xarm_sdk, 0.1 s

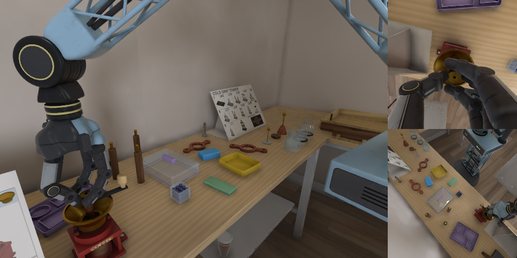R 458 684 181, 0 0 -100, 35 -94 0, 21, tips 0 -18 174, 30 -7 170, 0 25 179, -30 -7 170. Camera 0 687 467, 79 -51 -34, -54 -84 -1
arm.set_servo_cartesian([458.0, 684.2, 181.2, 179.9, 0.1, 20.7])
arm.set_gripper_position(114)
arm.move_thumb(0.0, -18.4, 174.1)
arm.move_index(30.3, -7.5, 170.5)
arm.move_middle(0.0, 25.5, 178.5)
arm.move_ring(-30.3, -7.4, 170.5)

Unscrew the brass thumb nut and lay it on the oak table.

arm.set_servo_cartesian([458.8, 679.7, 181.8, 180.1, 0.0, 46.1])
arm.set_gripper_position(31)
arm.move_thumb(0.0, 8.0, 160.8)
arm.move_index(30.3, -7.6, 170.5)
arm.move_middle(0.0, 0.9, 170.2)
arm.move_ring(-30.3, -7.5, 170.5)
